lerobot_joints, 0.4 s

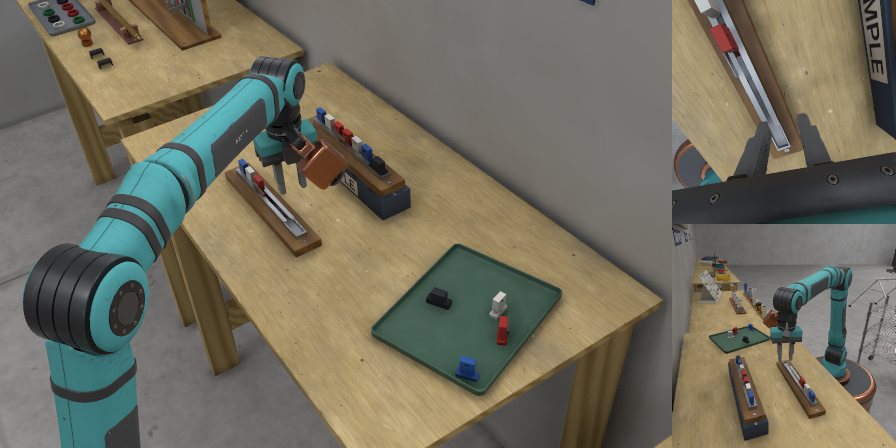R joints -20 13 82 0 84 136, 749 251 976, 0 0 -100, 90 -43 0, 32. Base. Camera -2 -618 1827, 54 54 -64, 66 -75 -8
{"j1.pos": -20.1, "j2.pos": 13.0, "j3.pos": 82.4, "j4.pos": 0.1, "j5.pos": 84.2, "j6.pos": 135.6, "grip.pos": 29, "forward.pos": 0.0, "left.pos": 0.0, "turn_left.pos": 0.0}

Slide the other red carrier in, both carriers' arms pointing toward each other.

{"j1.pos": -11.4, "j2.pos": 9.5, "j3.pos": 86.8, "j4.pos": 0.0, "j5.pos": 83.3, "j6.pos": 134.6, "grip.pos": 29, "forward.pos": 0.0, "left.pos": 0.1, "turn_left.pos": 0.0}
